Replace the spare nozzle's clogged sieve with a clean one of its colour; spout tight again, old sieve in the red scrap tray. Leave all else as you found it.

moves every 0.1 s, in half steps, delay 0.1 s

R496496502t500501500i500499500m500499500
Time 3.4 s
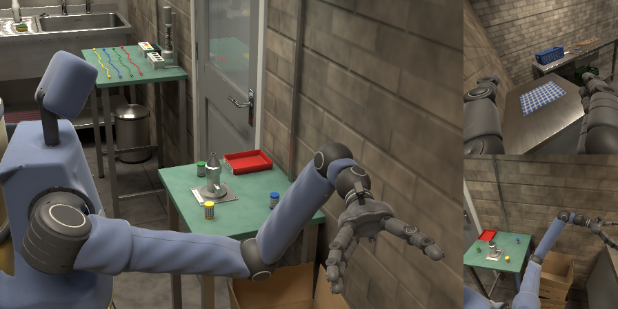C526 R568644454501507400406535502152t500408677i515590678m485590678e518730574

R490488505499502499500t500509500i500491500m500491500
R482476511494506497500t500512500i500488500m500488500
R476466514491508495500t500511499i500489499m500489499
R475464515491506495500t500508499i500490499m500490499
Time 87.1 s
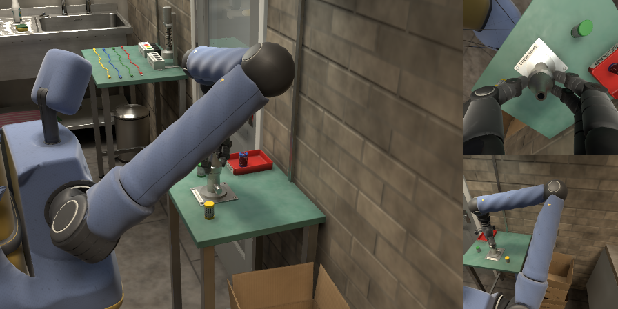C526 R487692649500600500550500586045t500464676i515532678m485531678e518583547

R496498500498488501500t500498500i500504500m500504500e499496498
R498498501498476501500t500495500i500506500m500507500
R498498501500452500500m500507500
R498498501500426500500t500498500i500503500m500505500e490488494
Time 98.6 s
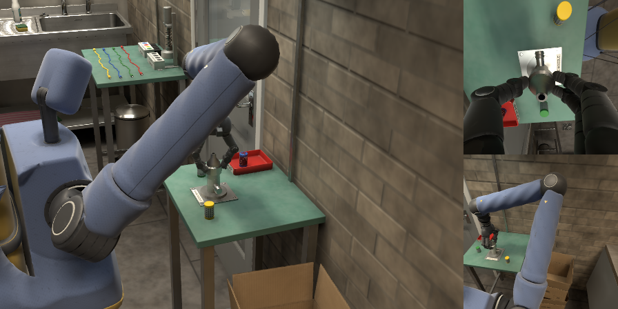C526 R487693649500600500400500496040t500468675i515530677m485531677e511575545

R497496502499576498500
R497496502499568498500e513512502
R497496502499562498500
R497496502499556498500
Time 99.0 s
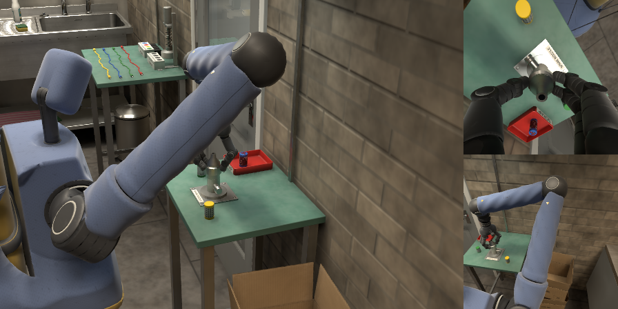C526 R487693649500600500413500549040t500468675i515530677m485532677e514578546

R497496502502546499500e509508499
R497496502501540497500
R497496502499538498500
R497496502499538498500
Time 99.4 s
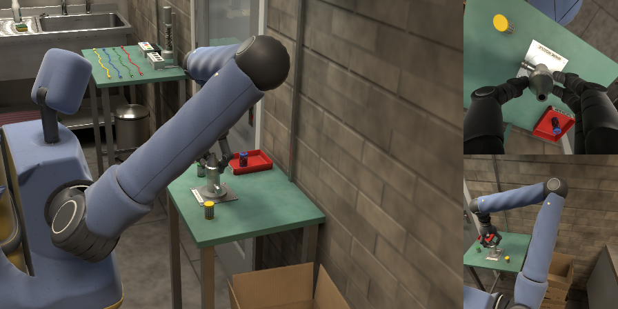C526 R487693649500600500434500575040t500468675i515530677m485531677e516580546

R497496502499538498500
R497496502499538498500e504506502
R499496503499530498500
R499496503499520498500
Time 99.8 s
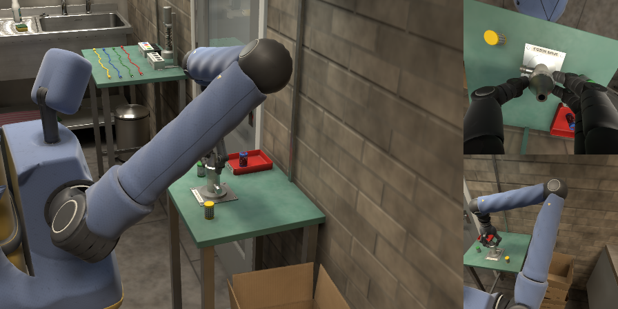C526 R487693649500600500456500590040t500468675i515530677m485532677e517581546

R497498502500496500500
hold
hold
hold
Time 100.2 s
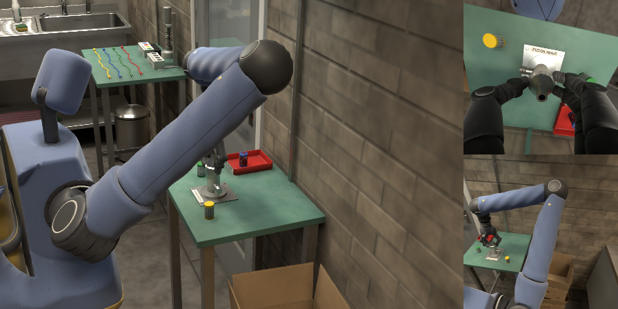C526 R487693649499600501455499589040t500468675i515530677m485531677e517582546

hold
R497498502500500500500
hold
hold
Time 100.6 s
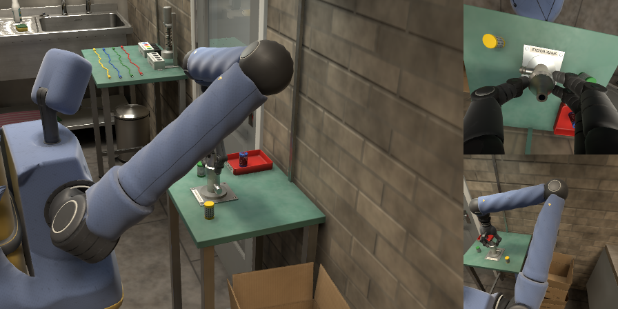C526 R487693649499600501456499590040t500468675i515530677m485531677e517582545

hold
R497498502499496498500t500531488i500478493m500476492
R497498502499494498500t500511497i500492498m500492498
R497498502499494498500t500499500i500501500m500501500
Rt500498500i500502500m500502500
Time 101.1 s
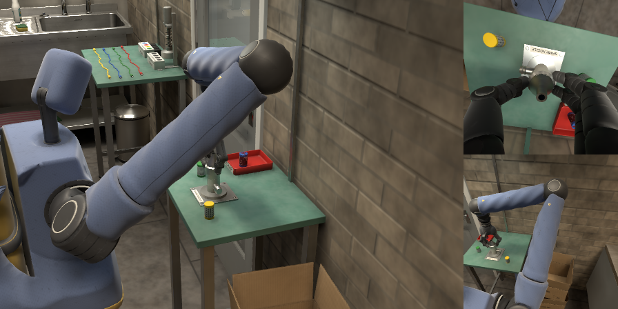C526 R487693649500600500453500588043t500466676i515530677m485532677e517581546

Rt500498500i500503500m500503500
R497498499500502500500t500497500i500504500m500504500
R497490499500504500500t500488500i500514500m500513500
R497480499500504500500t500480501i500520501m500518501
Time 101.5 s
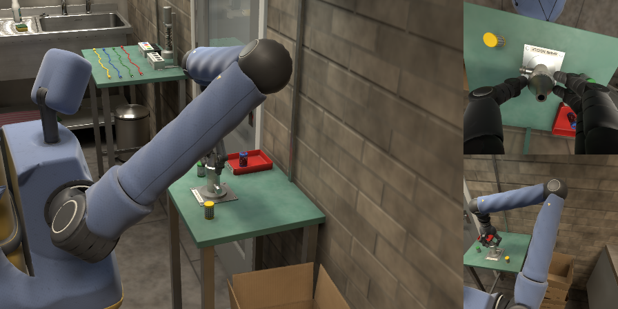C526 R487692649500600500454500589054t500461676i515536677m485538677e517581546

R497466499t500485501
R497454499
R495444499505500497500e479476473
R492438495510500494500
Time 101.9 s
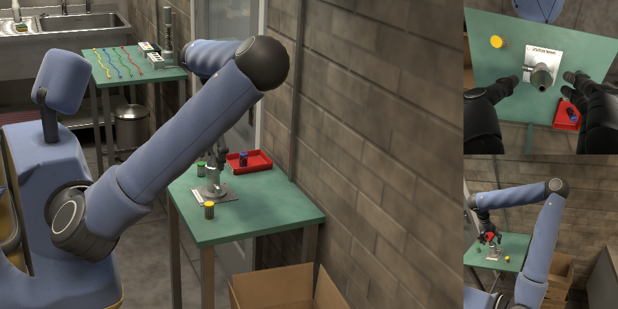C526 R487683648500600502455498589084t500446677i515552678m485552678e513577542

R492434491517500490500
R491438489523500484500
R488442488528500481500e486486420
R488448488529500483500e487490419
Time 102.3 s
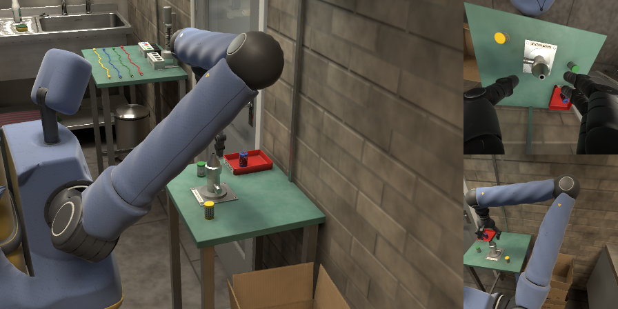C526 R485670646511598518454489588084t500446677i515553678m485553678e510573528

R487450487529500483500
R487452487529500483500
R488454484528500484500
R487454482526500485500
